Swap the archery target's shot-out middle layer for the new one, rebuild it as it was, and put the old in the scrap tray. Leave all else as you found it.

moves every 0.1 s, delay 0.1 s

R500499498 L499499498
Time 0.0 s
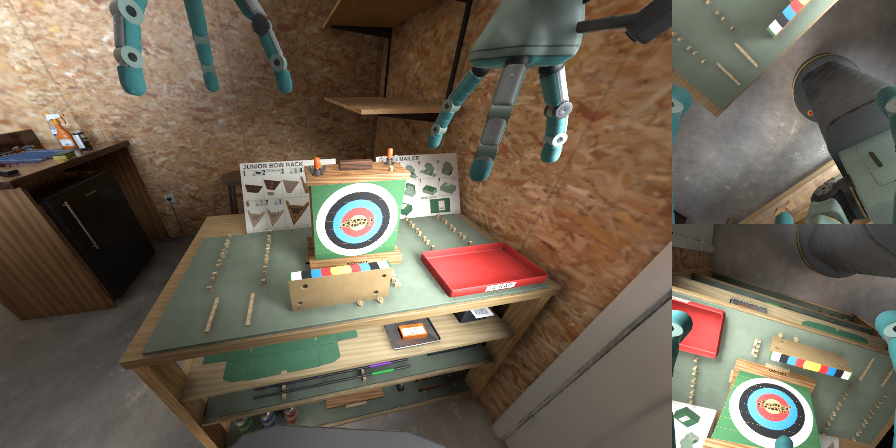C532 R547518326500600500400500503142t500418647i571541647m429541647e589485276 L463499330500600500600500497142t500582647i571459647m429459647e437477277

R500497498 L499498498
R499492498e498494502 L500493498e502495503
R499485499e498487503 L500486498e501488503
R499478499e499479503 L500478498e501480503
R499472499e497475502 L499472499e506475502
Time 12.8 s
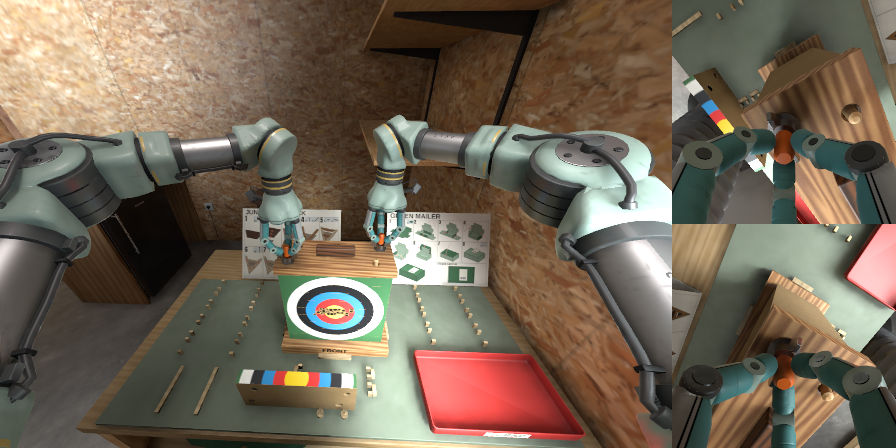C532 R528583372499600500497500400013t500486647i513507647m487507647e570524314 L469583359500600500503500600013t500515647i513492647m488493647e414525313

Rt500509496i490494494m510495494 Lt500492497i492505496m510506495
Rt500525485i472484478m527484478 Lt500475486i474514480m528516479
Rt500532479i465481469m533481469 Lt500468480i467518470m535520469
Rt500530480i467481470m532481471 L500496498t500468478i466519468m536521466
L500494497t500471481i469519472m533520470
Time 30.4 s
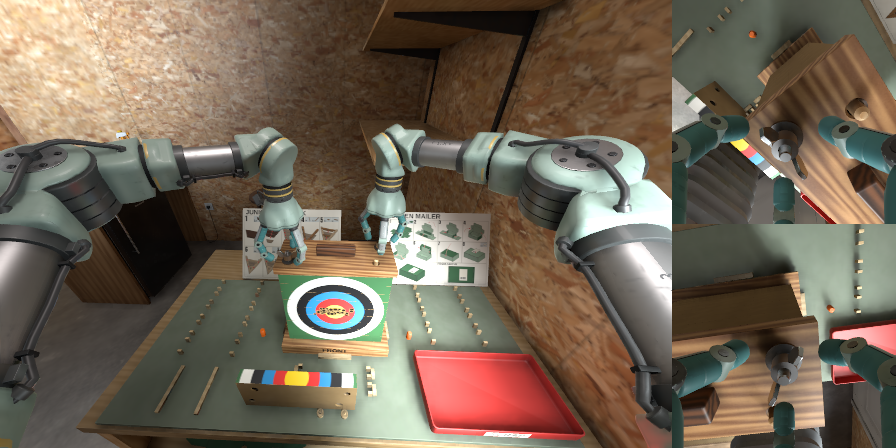C532 R528587372500600500577500436060t500462647i533519646m467519646e571525315 L469587359500600500521500598060t500538646i533481647m467481647e414527314

hold
hold
R500499498500498500500t500505500i496498500m504498500 L500499498500498500500t500495500i496502500m504502500
R500499498500495501500 L500499498500495500500
R501499498500492501500t500505500i496498500m504498500 L500500498500491500500t500495500i496502500m504502500
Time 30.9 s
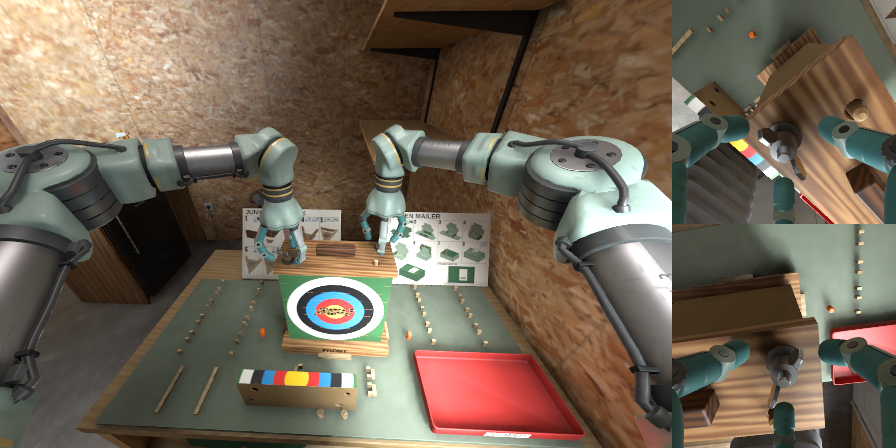C532 R528587372500600500578500437056t500464647i532518646m468518646e571525315 L469587359500600500519500598056t500535646i532482647m469482647e414527314

R501500498500490500500t500505500i496498500m504497500 L500500499500487500500t500495500i496502500m504502500
R501500498500489500500t500505500i496498500m504497500 L500500499500485500500t500495500i496502500m504503500
R500500498500490500500t500505500i496498500m504497500 L500500499500485500500t500495500i496502500m504503500
Rt500505500i496498500m504498500 L500500498500489500500t500495500i496503500m504502500
Rt500505500i496498500m504498500 L501500498500493500500t500496500i496503500m504502500
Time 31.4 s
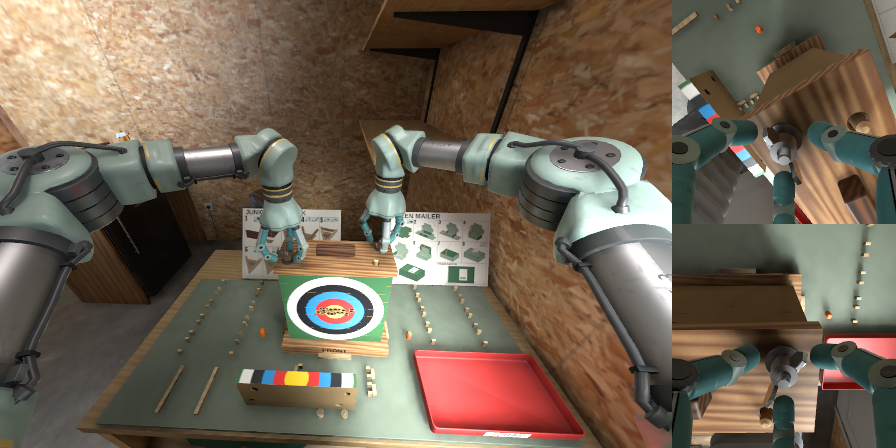C532 R528588372500600500585500448044t500471646i527515646m474515646e571526315 L469588359500600500502500600043t500528646i526485647m474485647e414528314

R501499498t500505500i496498500m504498500 L501499498t500496500i496503500m504502500
Rt500505500i496498500m504498500 Lt500496500i496502500m504502500
Rt500505500i496498500m504498500 Lt500496500i496502500m504502500
Rt500505500i496498500m504498500 Lt500496500i496502500m504502500
R500499498500498500500t500505500i496498500m504498500 L500499499501498500500t500496500i496502500m504503500
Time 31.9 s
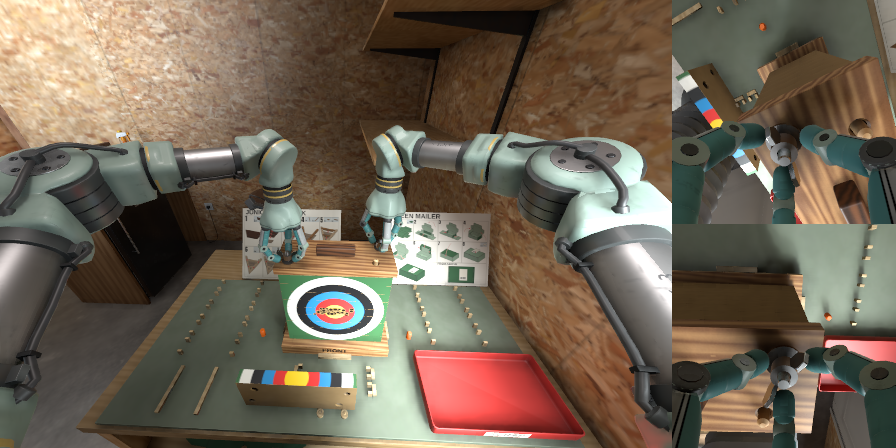C532 R528588372500600500586500450029t500480646i521512646m480512646e571526315 L469588359500600500496500600029t500521646i520488647m480488647e414528314

R500499498500496500500t500505500i496498500m504498500 L500499499501496500500t500496500i496502500m504503500
R500499498500489500500t500505500i496497500m504498500 L500499498500489500500t500496500i496502500m504503500
R501499498501482500500t500499500i496497500m504497500 L500498498500482500500t500496500i496503500m505503500
R501499498501473500500i496497500m504497500 L501498498500473500500t500501500i496503500m500500499
R501499498500466500500i495497500m500499500 L501498499500466500500t500501500i495503500
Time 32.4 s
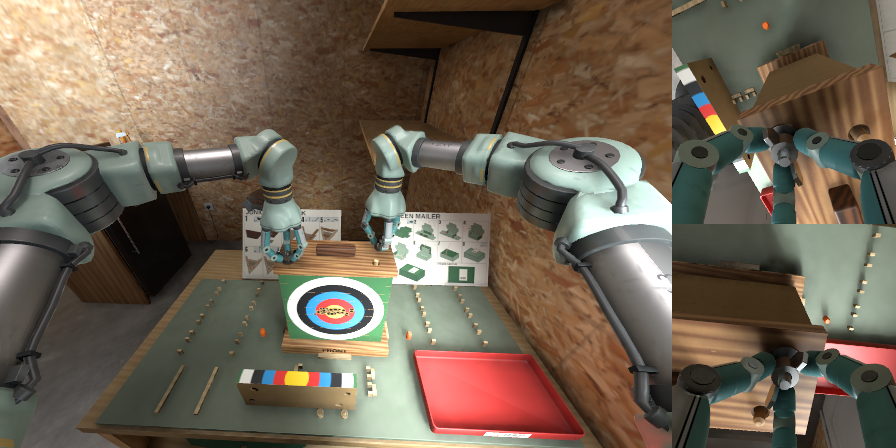C532 R528588372500600500593500463019t500483647i516510647m485509647e571525315 L469588359500600500481500598019t500517647i515491647m485491647e414528314

R501498498500461500500i495497500 L501499499500461500500t500496498i497502498m505503497
R500498498500460500500t500502499i498498499m502499499 L500498499500460500500t500492497i493504495m509506496
R500497498500460500500t500506498i495496497m507497498 L500497499500460500500t500492497i492505495m510506496
R500495498500461500500t500508497i492495495m510495496 L500494498500461500500t500492497i491506495m509506496
R500493498500464500500m508495496 L500493498500464500500t500491496i491506495m510507495
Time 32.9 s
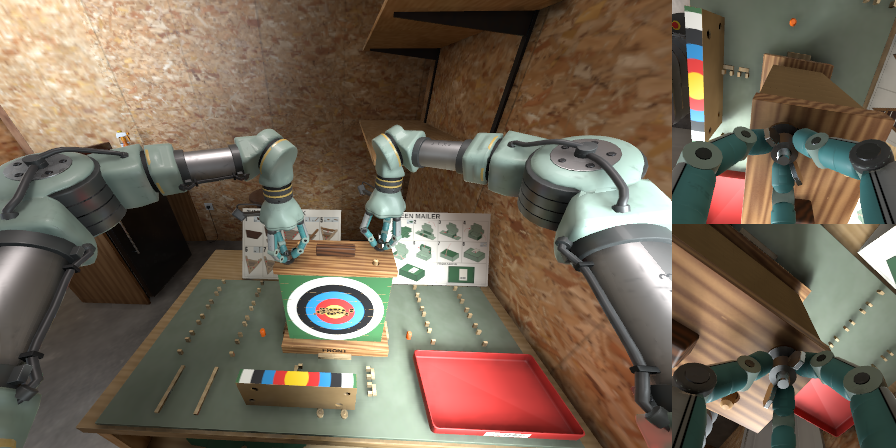C532 R528587372500600500598500520017t500482647i514508647m486508647e570525315 L469587359500600500430500571016t500516646i513492646m487491646e413530315

R500492498500469500500i492495495 L500492498500469500500i490506495
R500494498500477500500 L501494498500477500500
R500495498500485500500i492494495m508495496 L501495499500485500500m510507495
R500497498500492501500t500507497 L500497498500492501500
L500498498
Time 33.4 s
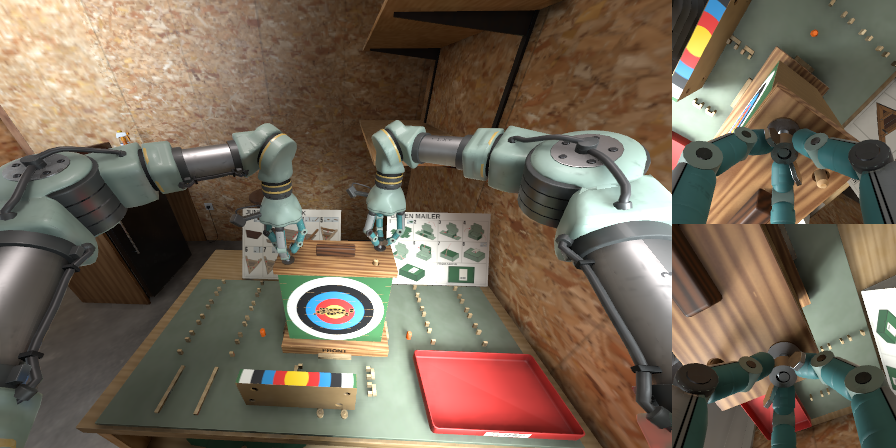C532 R528585372500600500583500556016t500483647i513508647m487507647e570524314 L469585359500600500408500539015t500516646i513492646m487491646e413530315

hold
Ri491494495m508494495
hold
Rt500508496m509494495
hold
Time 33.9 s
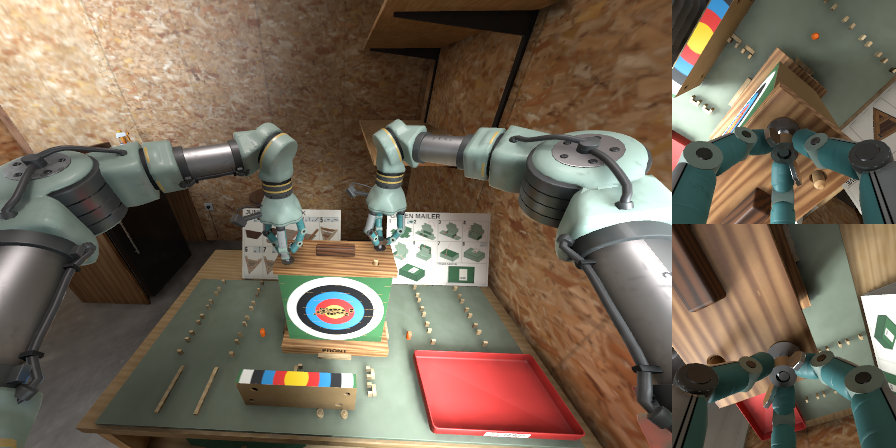C532 R528585372500600500582501557016t500483647i513508647m487507646e570524314 L469585359500600500407500538015t500516646i513492646m487491646e414529315

hold
L501498498
hold
Li491506495m511508494
hold
hold
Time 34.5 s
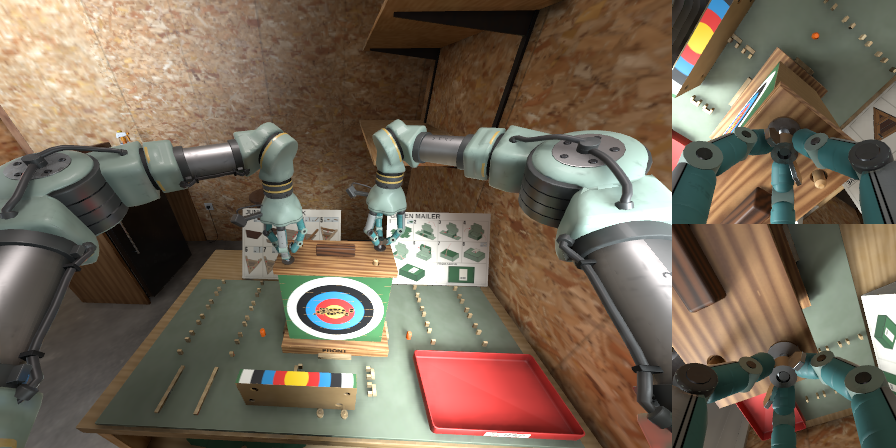C532 R528585372500600500582501557015t500483646i513508647m487507646e570524314 L469585359500600500407500538015t500516646i513492646m487491646e414529315

R500495498 L500496498
R500492498 L500492498
R501486498 L499486498
R503483498500502500500 L497483499500501500500
R511483498500507500500t500506498i493494496m506495497 L490483503500504500500
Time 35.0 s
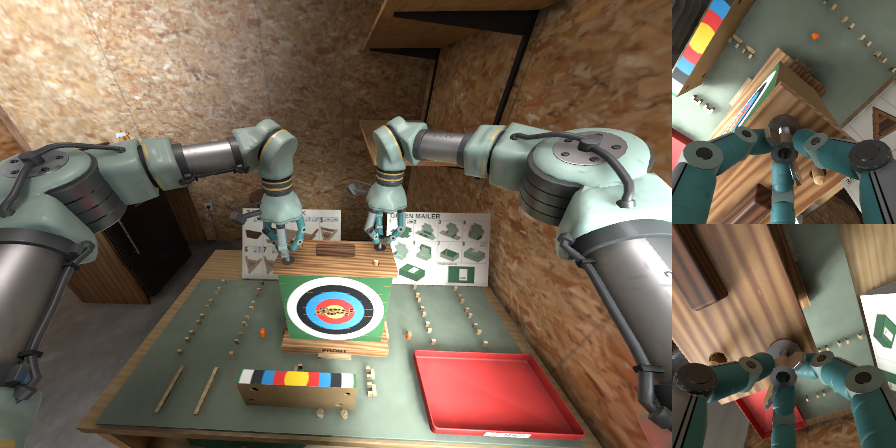C532 R528582372500600500582501557015t500483646i513508647m487507646e569522314 L469582359500600500407500538015t500516646i513492646m487491646e414527314

R522487499500513499500 L481487507500507500500i491505496
R537495501500522499500 L468494514500512499500
R548504502500530500500 L458501520500516500500
R553517503500536500500 L452513525500520500500
R552528503500539500500 L453522526501522500500
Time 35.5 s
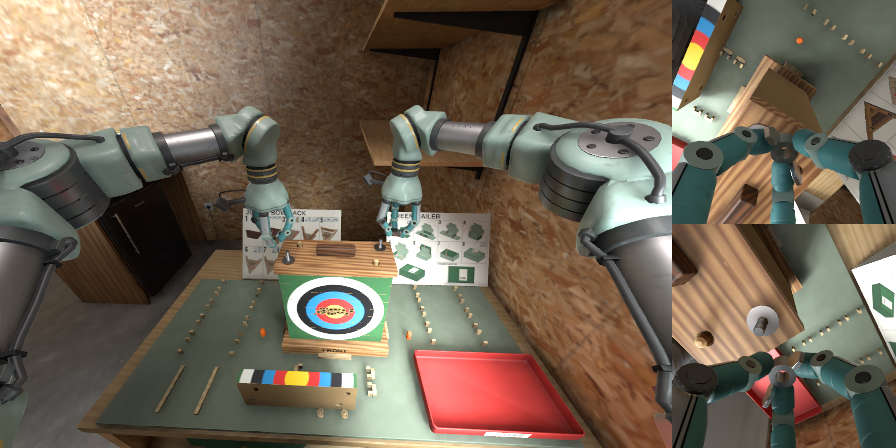C532 R542580373500600500595500531016t500482647i513508646m487507646e579522312 L457580365500600499415500552015t500516646i513492646m487491646e409526312

R544540503500538499500t500507497i492495496m507495496 L459535525501523500500
R535550502500537499500 L466544522501522500500
R523557501500533499500 L475553517500522501500
R515561500500530500500 L482559511500521500500
R507563499501527500500t500508496i491494495m508494495 L491563506500521500500
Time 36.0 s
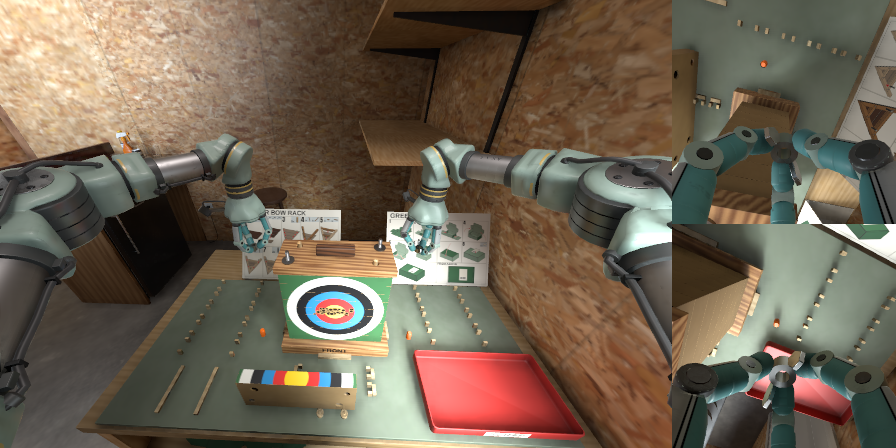C532 R557597375500600499598500481016t500482647i513508646m487507646e588531312 L441595374500600500434500575015t500516646i513492646m487491646e405535313

R503564498501525500500 L496565501501520500500
R500564497501524500500m508494496 L500566499501520500500
R501565498500524500500t500507497i493494496m506495497 L500566498501520500500
R501565498500524500500 L500567498500520500500
R500565498500523500500 L500566498500520500500
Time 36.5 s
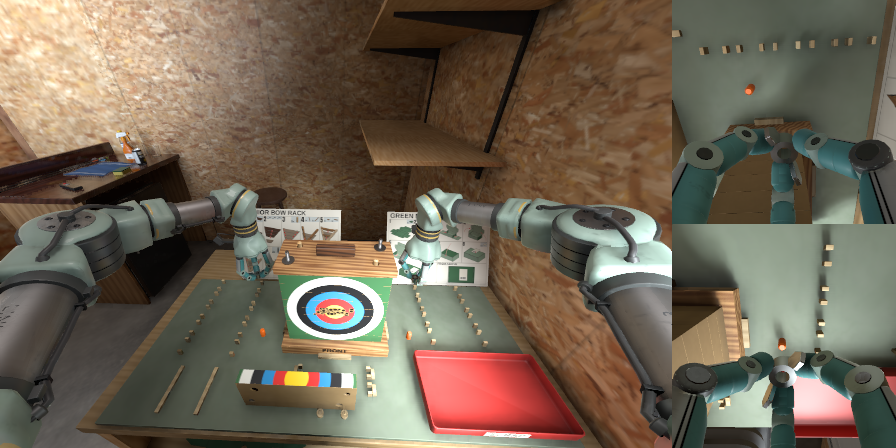C532 R559629375500600499581500442016t500483646i513508646m487507646e590553315 L439627376500600500464500593015t500516646i513492646m487491646e405555316

R500565498501523500500 L501567498500520500500
R500564498501523500500 L501566498501520500500
R500560498501521500500 L501562498501519500500
R500554498501519500500i492494496m508494496 L500557498501516500500
R500544498501514500500t500508497 L501546498501512500500
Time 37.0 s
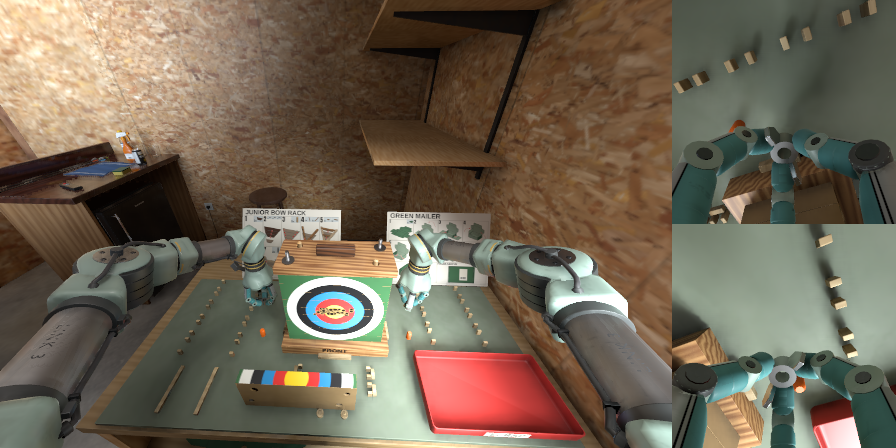C532 R559655375500600499559500419016t500483646i513508646m487507646e587568316 L439654376500600499490501600015t500516646i513492646m487491646e409570317

R500534497500509500500t500506498i494495497m506496497 L500536498501508500500t501493497i493503497m509506495
R500521497500505500500t500502499i498498499m502499499 L500523499501505500500t500498499i498501499m503502499
R500513498t500499500i501500500m499501500 L500514498t500501500i501500500m499500500
R500505498t500498500i502501500m498501500 L500507498t500502500i502499500m498499500
R500502498t500497500i503502500m497501500 L501503498500500500500t500503500i503498500m497499500
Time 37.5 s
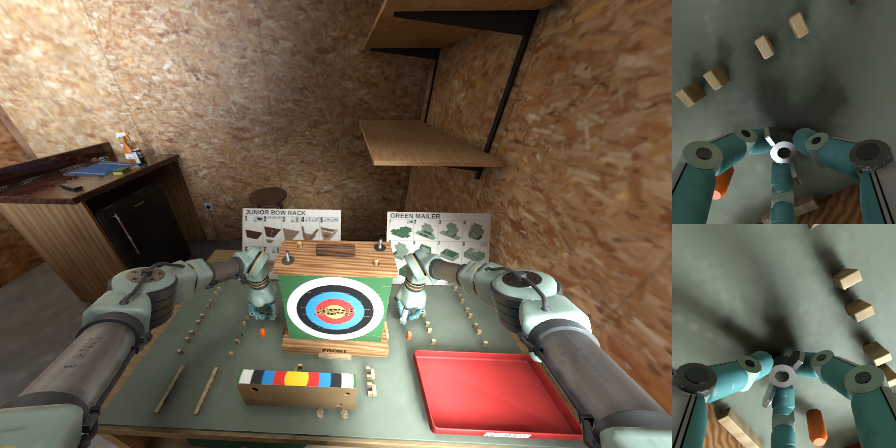C532 R559671375500600500547500412018t500481647i514508647m486508647e581580315 L439671376500600500503500600018t500518647i515491647m486491646e414581316

Rt500496500i504502500m496502500 Lt500504500i504498500m496498500
R500499498t500487500i511507500m489507500 Lt500512500i510494500m489494500
Rt500485499i512507500m489507500 Li510494500
R500497498t500486499i512507500 L500497498m492496500
R500492498t500494499i509505499m496503500 L500492498
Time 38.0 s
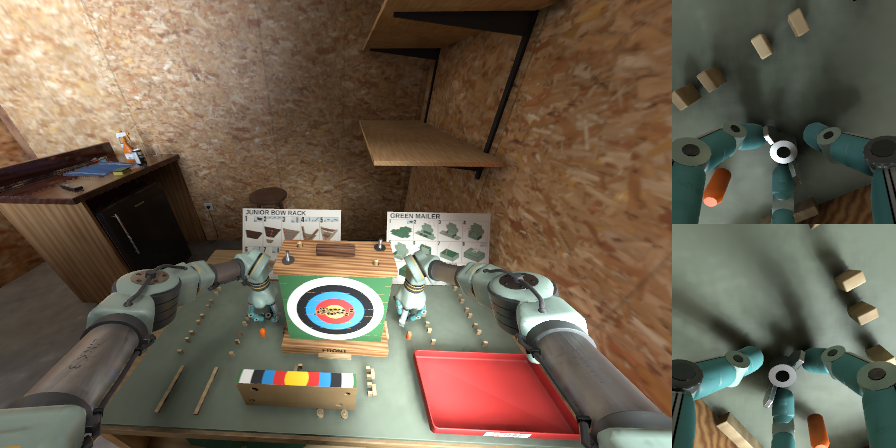C532 R559671376499600500547500412039t500470647i522513646m477513646e581580316 L439672376500600500503500600038t500528647i523487647m477486646e415581317

R501484497t500498500i510506499m495503500 L499485498t500503500i503498500m496499500
R503472497t500492501i511506500m489507500 L497473497t500511500i510495500m490495500
R506460495t500484501i515509501m482511500 L495463496t500519500i516491500m483491500
R510449495t500477501i519511501m478513500 L491451495t500524500i522488500m479488500
R513442493500499500500t500474500i521512500m476514500 L488443494t500526500i524486500m476486500
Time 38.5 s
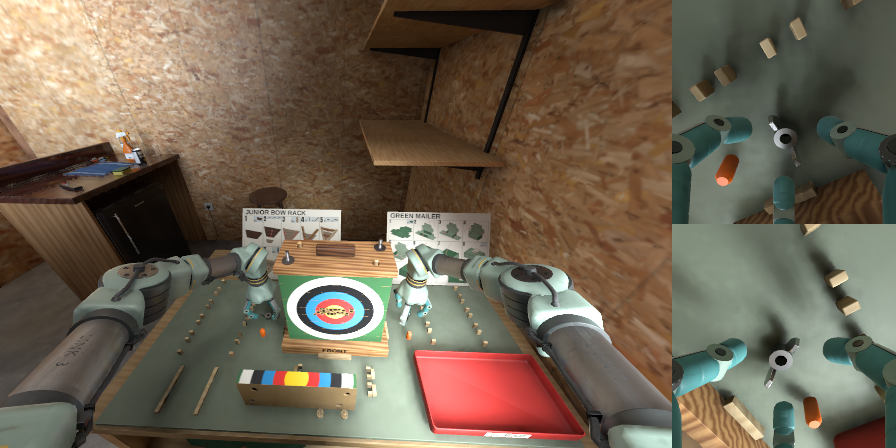C532 R560662375500600500547500412077t500453647i541524647m461523647e588571315 L438662376500600500503500600071t500544647i537479647m463479647e409573316

R515439492500497500500t500474500i523513500m476514500 L485437493500498500500t500526500i524486500m476486500
R516438490500495500500t500476498i523513497m476514497 L485434492500495500500t500525499i524486498m476486499
R516442490500490500500t500475493i524514492m476514492 L486433491499489500500t500523495i524486493m476486493
R515445490499486500500t500478488i522513487m478513487 L488432491499484500500t500525488i524486487m477486487
R514450491499481500500t500482488 L491432491499478500500t500522487m483490488
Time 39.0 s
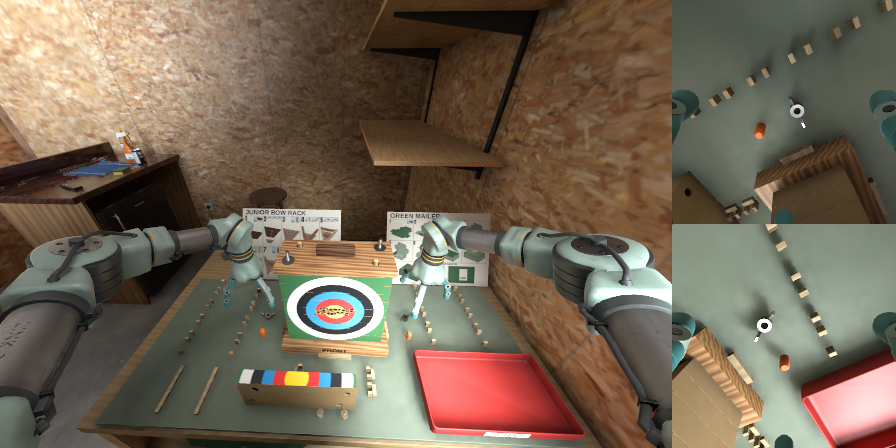C532 R566638372500600501552501415142t500417645i572542645m428542645e597556312 L432638373500600501498499600142t500581646i570459646m429459646e399559313

R513452491500478500500t500490492 L493432490500474500500i510494492
R512453490500476500500 L494431490500472500500t500505496
R512453490500476500500 L495431490500472500500m498499499
R511453490499476500500 L500432490500472500500
R512454490499476500500 L506435490499471500500
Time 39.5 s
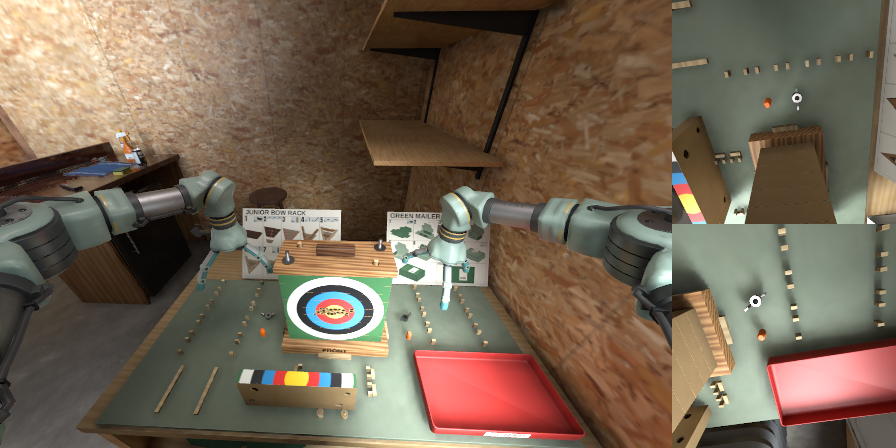C532 R572617369500600500577500436142t500399633i587551634m413551634e604542306 L429608370500600501461499592142t500602633i587450634m413450634e394542308

R512454490500476500500 L517440492499471500500
R512454491500476500500 L528446494499471500500
R512454491500476500500 L541457495500472500500
R512454491500476500500 L551468495500472500500
R511458491500477500500 L560482495500472500500
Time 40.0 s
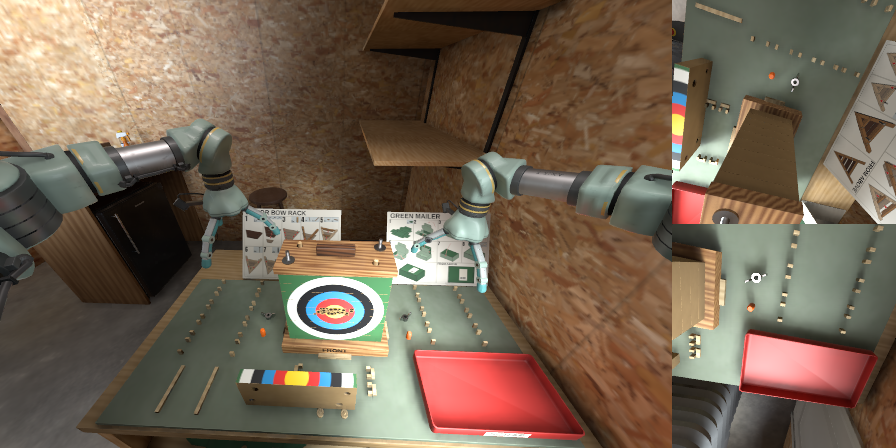C532 R578595365500600500596500471142t500399633i587551634m413551634e607528300 L439581367500600500422500563142t500601633i587450634m412449634e402527308

R509463492500480500500 L565492496500472500500
R507472494499485500500 L567499496500471500500
R504480496500490500500 L566502496500472500500
R502489497 L561502496500474500500
L554502496500477500500
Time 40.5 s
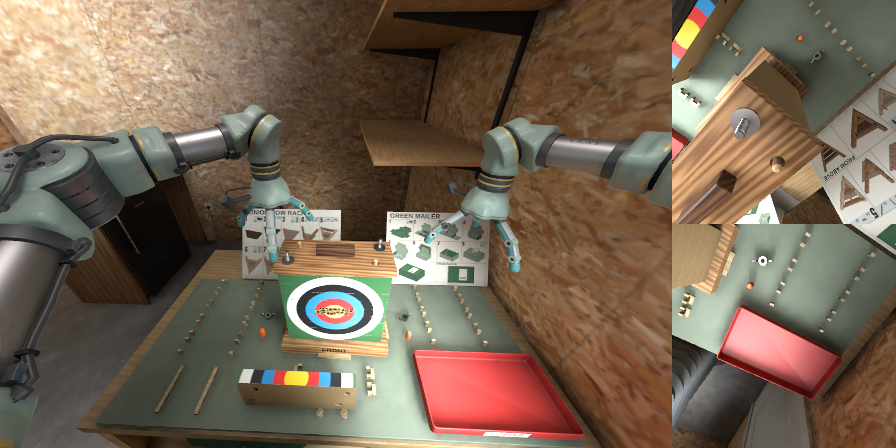C532 R581582363500600500600500495142t500399633i587551634m413551634e607522297 L465579366500600500404500529142t500601633i587449634m412449634e416527315

L540501496500483499500
L526500497501488499500
L512499497
hold
L499499498
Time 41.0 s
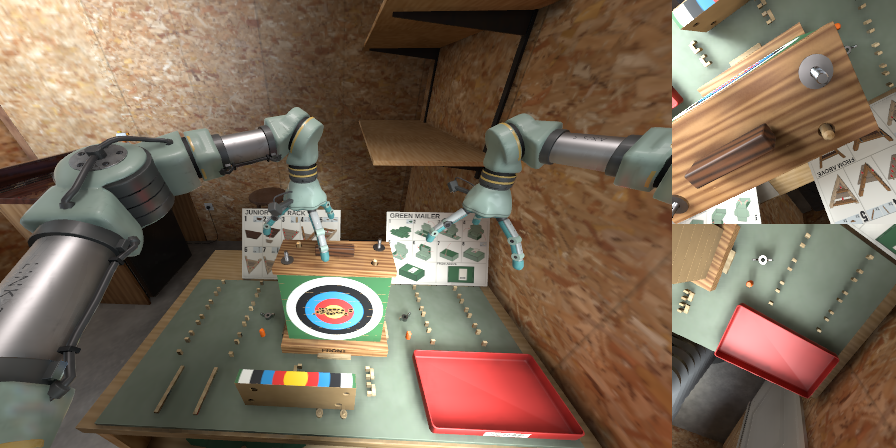C532 R581582363500600500600500497142t500399633i587551634m413551634e607522296 L482579366500600500400500504142t500601633i587449634m412449634e428528319

L498499499500500500500
hold
hold
hold
hold
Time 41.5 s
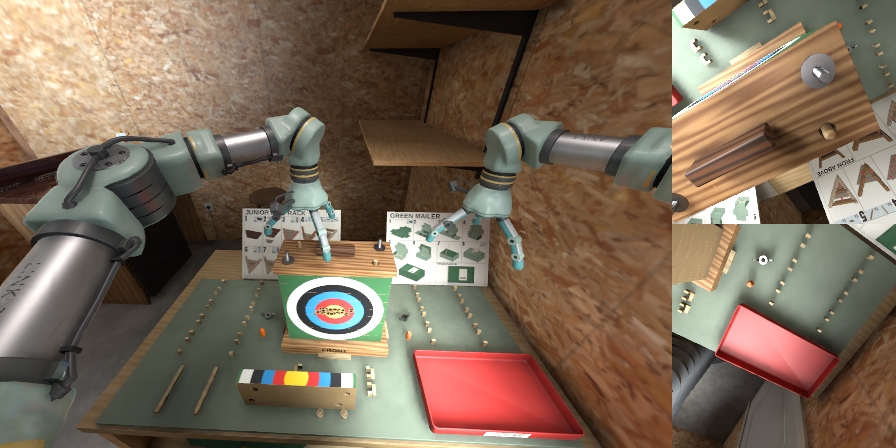C532 R581582363500600500600500497142t500399633i587551634m413551634e607522296 L482580366500600500400500503142t500601633i587449634m412449634e429528319

R498498498
R497498498 L497499498
hold
hold
hold
hold
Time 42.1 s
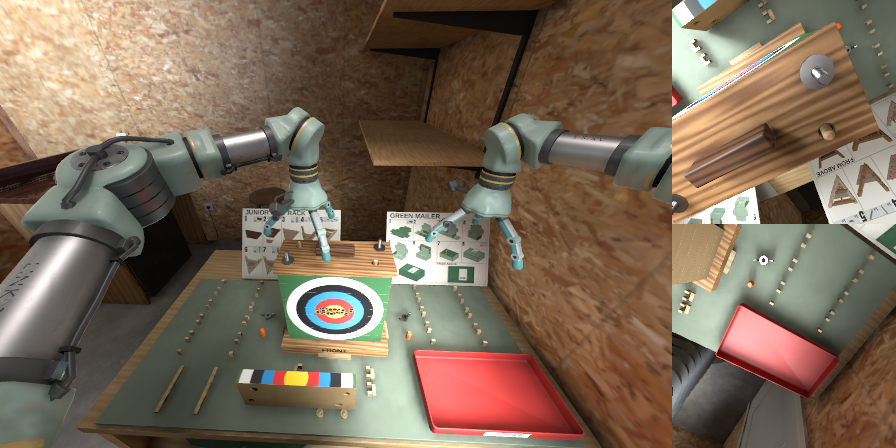C532 R581581363500600500600500497142t500399633i587551634m413551634e607522296 L482580366500600500400500503142t500601633i587449634m412449634e429528319

L499504498t500501499i501499499m499500499
L499511498
L499521498
L499528499t500497503i496503503m504502503
L498531498t500489509i489507509m511506509
L499530498t500489509
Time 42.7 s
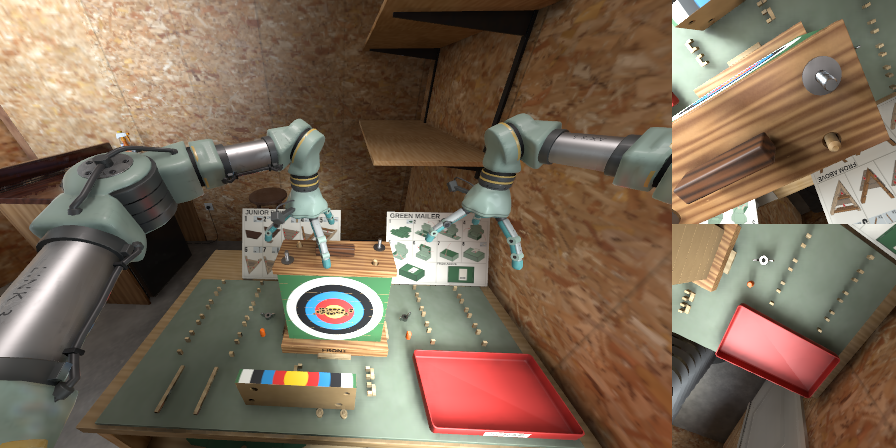C532 R581581363500600500600500497142t500399633i587551634m413551634e607522296 L482586366500600500400500503142t500601633i587449634m412450634e428532320

L499523498t500488508i490506508m511506508
L499515499t500488506i490506506m511506506
L499507498t500499500i490506505m511506505
Lt500503498i490505503m509505503
L501500498i490505501m509506501
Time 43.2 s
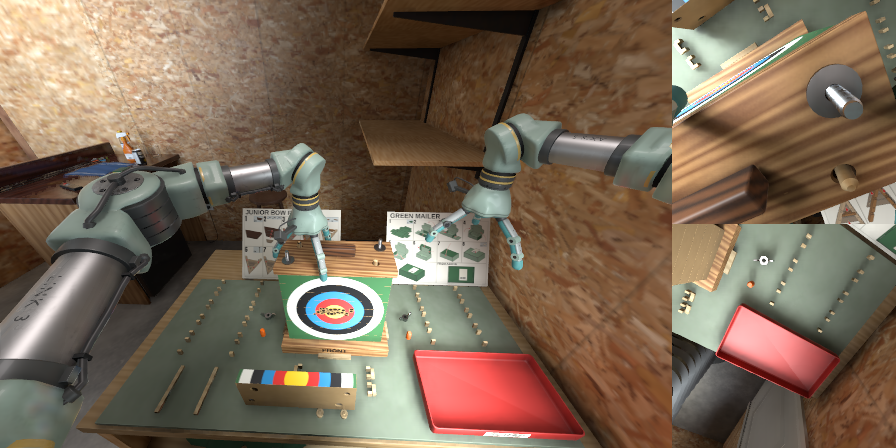C532 R581581363500600500600500497142t500399633i587551634m413551634e607522296 L482596366500600500400500503142t500589643i572459646m429459645e426538321

Li489506500m501500500
Lt500493504i495503502m507503503
Lt500481508i480510505m523511505
L498498498t500469510i466518504m540522504
L498499498t500467509i458522501m544524501
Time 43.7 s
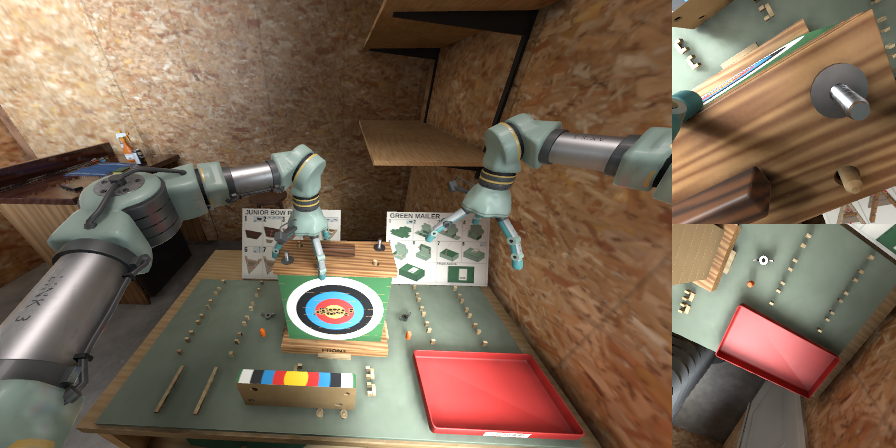C532 R581581363500600500600500497142t500399633i587551634m413551634e607522296 L482596366500600500400500503142t500589643i565464647m433463647e426538321

L499500498i458520500
R500499499 L499500498i456517499m544518500
L499500498t500474506m545517500
L497499498i455517499
L497494498500500499500m546516500
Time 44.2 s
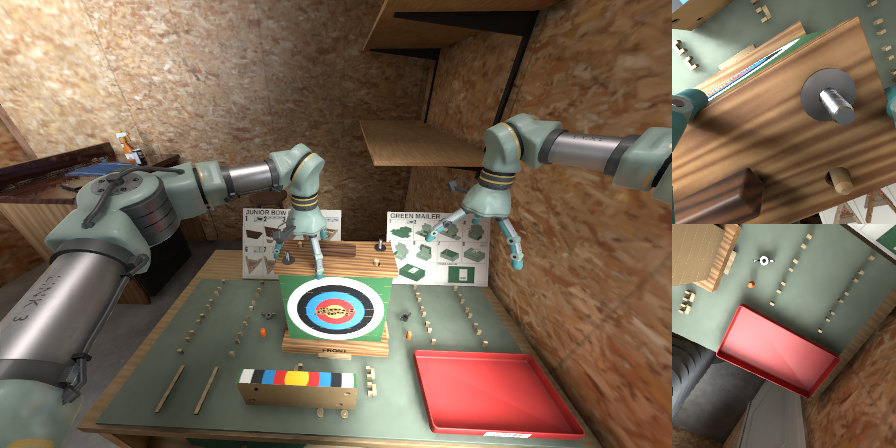C532 R581581363500600500600500497142t500399633i587551634m413551634e607522296 L481596366499600500400499503136t500583645i564467648m434467648e426538321

L497488498t500476505i455517499m545515500
L498478498
L498469498t500479505i456515500m545515500
L499462498
L499460498t500481504i455514499m546515500
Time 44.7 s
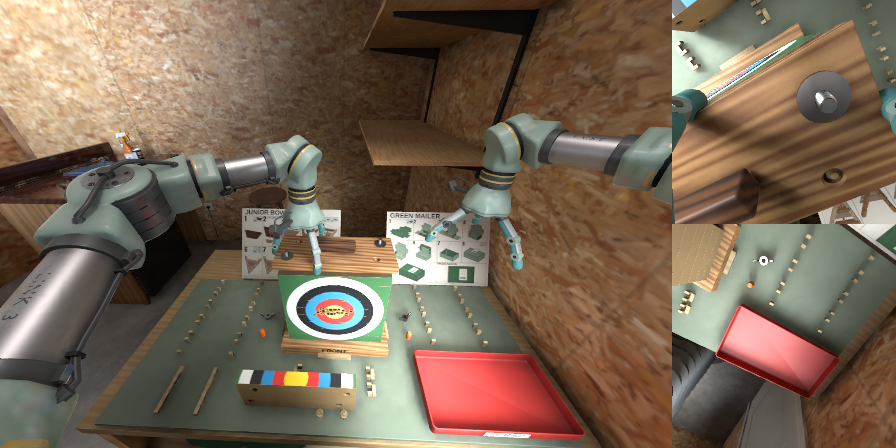C532 R581582363500600500600500497142t500399633i587551634m413551634e607522296 L480589365499600500400499503135t500580646i564466648m435465648e426532319

L499464498i453514499
L499471498
L496481498t500483504i453514499m547515500
R498499499 L492488498
R494499498 L481494497
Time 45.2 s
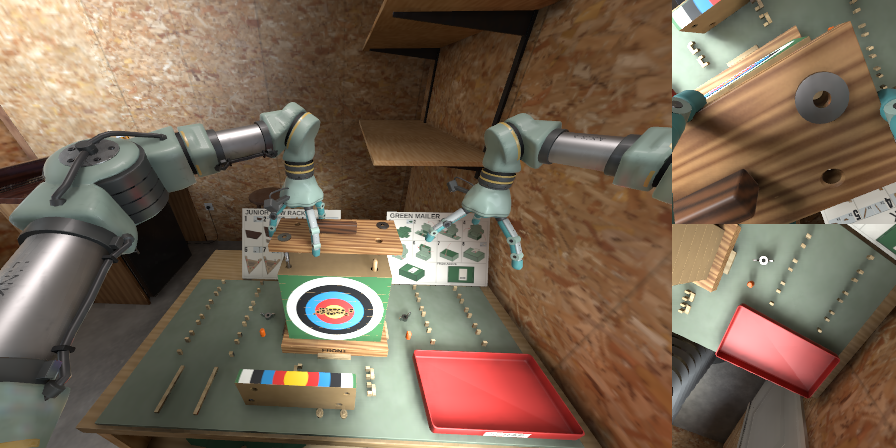C532 R581581363500600500600500497142t500399633i587551634m413551634e607522296 L479577366499600500400499503134t500579646i564465648m435465647e427526318

R487498498 L469497496500500498500t500485504i452513499m548515500
R473498499 L452498494
R460498500 L440498493t500486504m549514500
R445498501e469496520 L432498492
R436498501 L430499492t500487503i451512499
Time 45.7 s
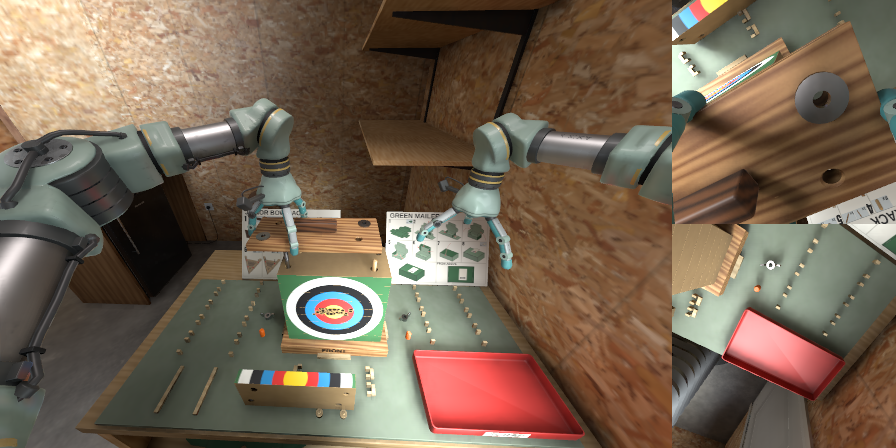C532 R573581363500600500600500497142t500399633i587551634m413551634e603521298 L465576364500600500400500503135t500579646i564465648m435464647e414525314

R431498501 L430499491
R431499501500500500500 L431499492t500489503m550513500
R432499501 L432498492i450512499
R432499501 L432498492t500490503
R432499501 L432498491m551513499
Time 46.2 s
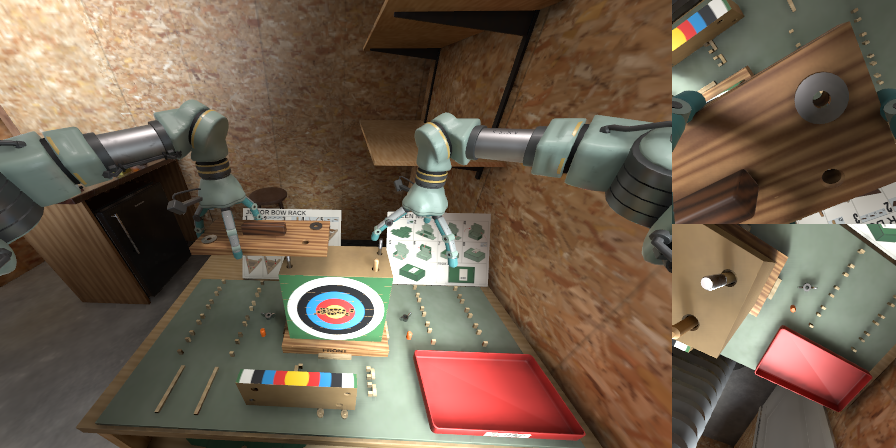C532 R542581364500600500600500497142t500399633i587551634m413551634e583519309 L432577361500600500400500503135t500579646i564465648m435464647e391527300

R431499501 L433498491t500491502i449511498
R432499501 L435500488t500492502m551512499
R432499501 L439503484
R433499501 L447509475t500493502m552512499
R434499501 L456515466m552511499
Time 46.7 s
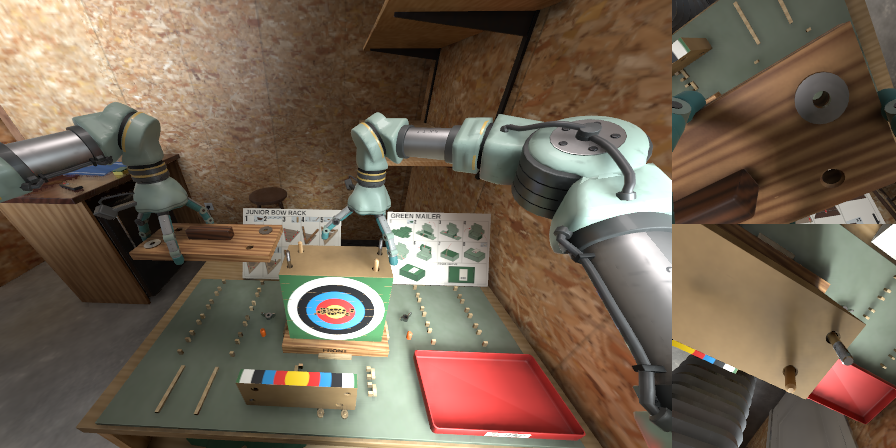C532 R511581365500600500600500497142t500399633i587551634m413551634e558521314 L403578356500600500400500503135t500579646i564465648m435464647e378530288

R438499500 L465521455
R445499500 L472525449t500493502
R458498499 L477525449
R472498499 L481523454t500494502m553511499
R487499499 L487516465499500499500
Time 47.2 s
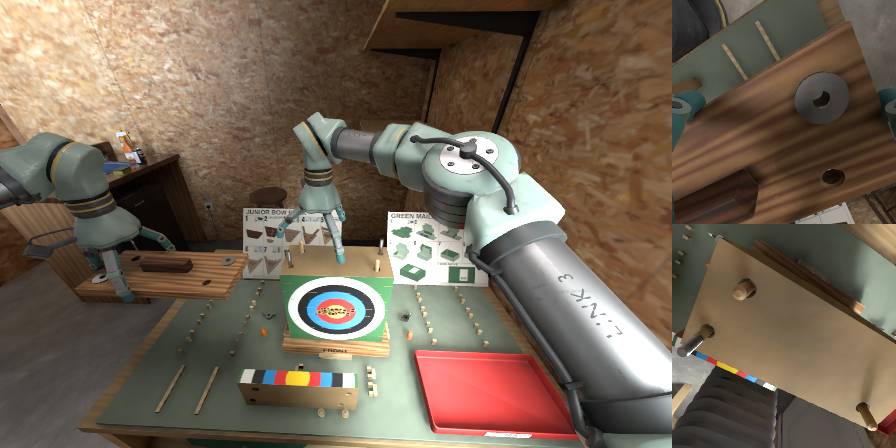C532 R487581366500600500600500497142t500399633i587551634m413551634e534525314 L388589337500600501400500503135t500580646i564465648m435464647e364540268

L492510476
L497503488i448511498m553512499
L500500494
hold
hold
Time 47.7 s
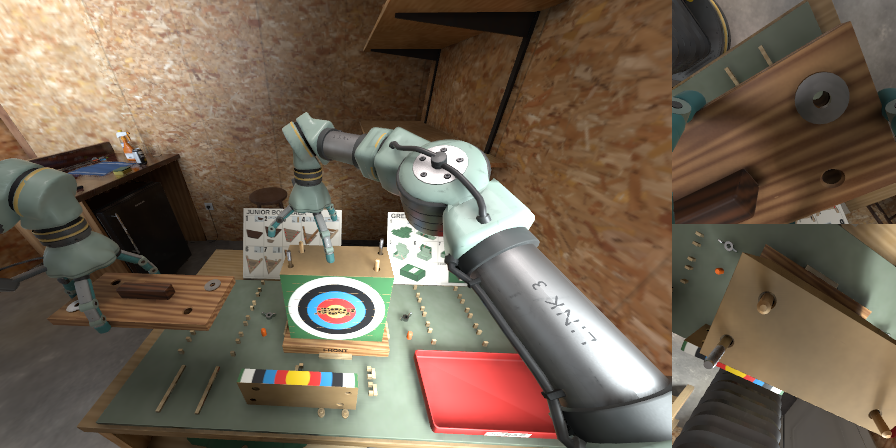C532 R484581367500600500600500497142t500399633i587551634m413551634e532526314 L385593329500600500400500503135t500580646i564465648m435464647e361544263

hold
R501498496
Lt500493502
R503499496 L503497499
R505499496 L504496499
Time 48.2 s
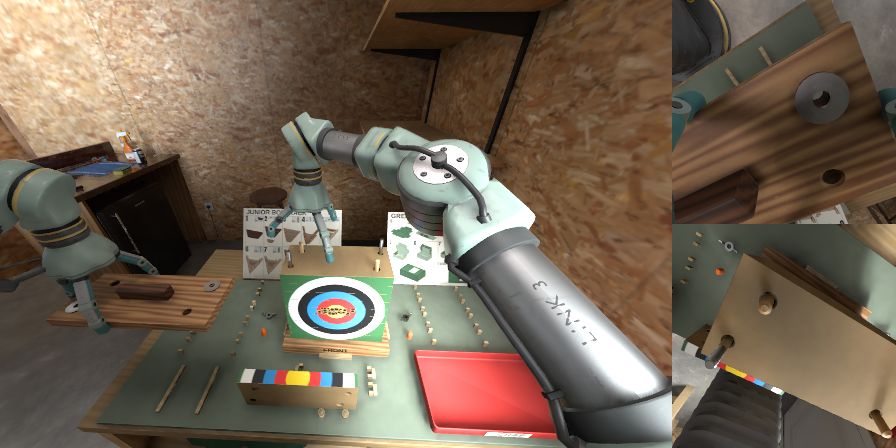C532 R484581367500600500600500497142t500399633i587551634m413551634e532526314 L385593329500600500400500503135t500580646i564465648m435464647e361544263

L504496499
hold
hold
hold
R502505497t500502502i498499502m502499502 L500503497
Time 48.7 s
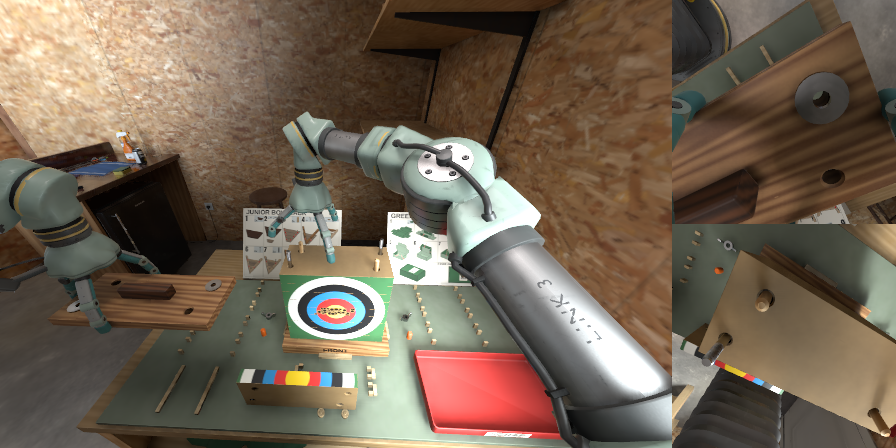C532 R484581366500600500600500497142t500399633i587551634m413551634e533526314 L385593329500600500400500503135t500580646i564465648m435464647e361544263

R503512496i495497503m504497503 L498511496
R503524496t500510506i485491509m515491509 L496525494
R503532497t500504503i496497503m504497503 L493537492e496513493
R502538497t500499500i503502498m497502498 L491550490e495517491
R502538497t500499501i503502500m498501500 L490556490e495517490
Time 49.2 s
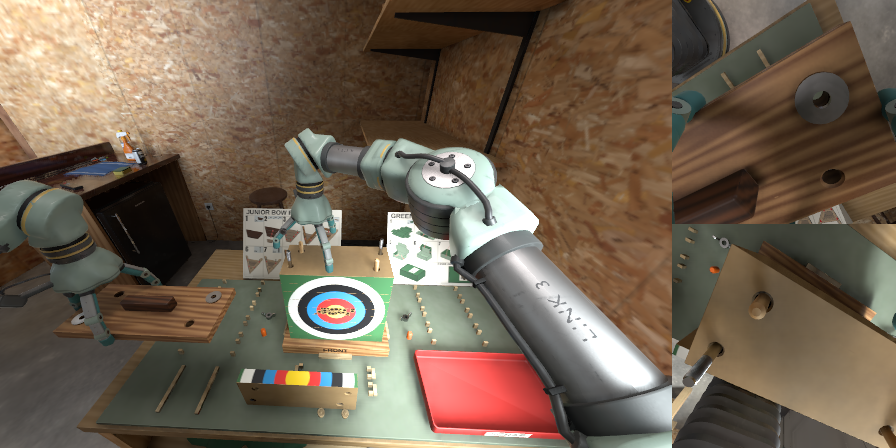C532 R485590366500600500600500497142t500405638i579545640m421545640e535529316 L383604328500600500400500503135t500580646i564465648m435464647e360547261

R501531497t500509507i493496506m507496506 L492557491501500500500
R501523497t500513508 L494553492
R502513498t500514507i489493507m510494507 L498549494
R503507498t500511504i489494504m511494504 L500545496
Rt500496498i490494502m511494502 L501542498
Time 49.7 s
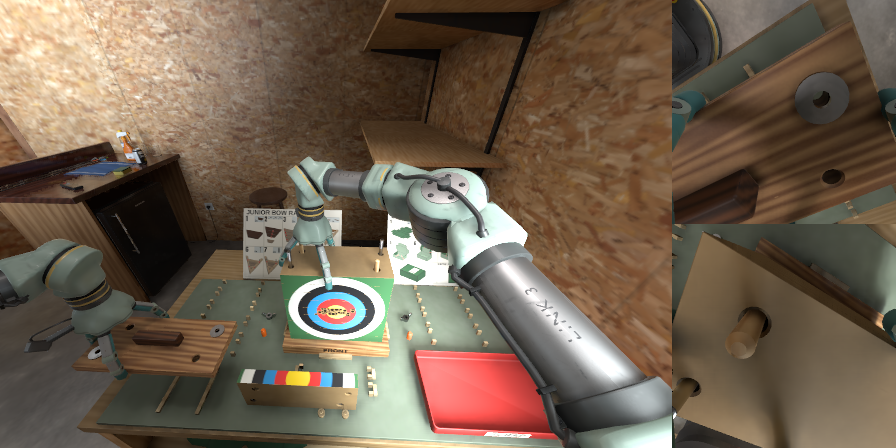C532 R485602366500600500600500497142t500415645i571541646m429541646e538536318 L380631325499600500400499503135t500580646i564465648m435464647e359555259

Ri502502499m510494500 L501541499
Rt500498499i498499501m500500501 L502541499
R502499498t500514505i484492505m511495504 L502542499
Rt500527508i465480506m526486505 L501542498e506510518
R500499498t500534508i457475503m540478502 L501541498
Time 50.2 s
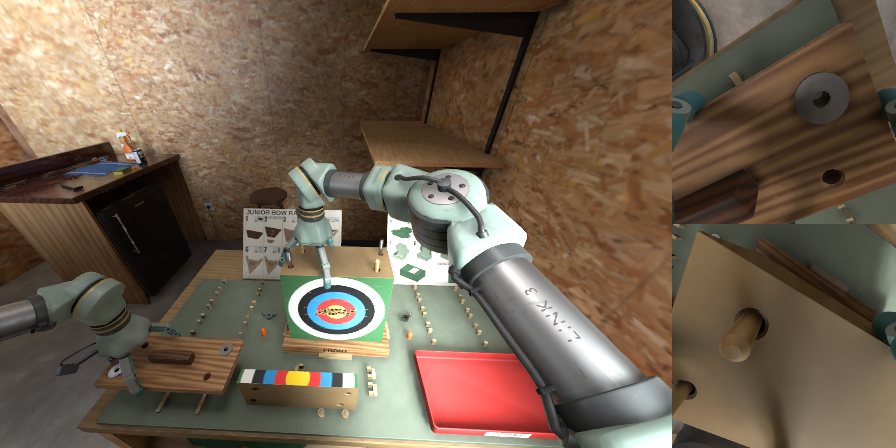C532 R485603366500600500600500497142t500413643i568538647m434537647e538536318 L380649325499600500400499503135t500580646i564465648m435464647e360559263

R500500498m540479502 L501539498
R500500498i459482501m540482501 L503535499
R500498498i458484501m541483501 L502528499
R500493498 L502522499500500500500t500495502i460513501m541514502
R500483497 L501515498t500498501i487503503m513504503
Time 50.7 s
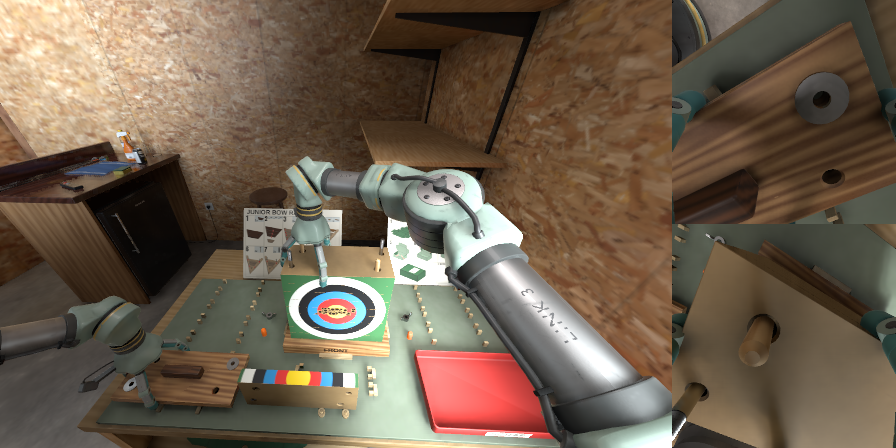C532 R483602366500600500600500497132t500423647i565532648m436532648e537536318 L380666325499600500400499503135t500580646i564465648m435464647e363564270

R501469497t500522504i457484501m542484501 L502509498t500501500i501499500m499499500
R502454497i456485501m543486501 L502503498t500501500i501498500m498498500
R502445497 L502500498t500503500i502498500m498498500
R503446497t500519503i456487500m545486500 Lt500504500i502497500m498497500
R503452497 L501499498t500509496i511491495m490492495
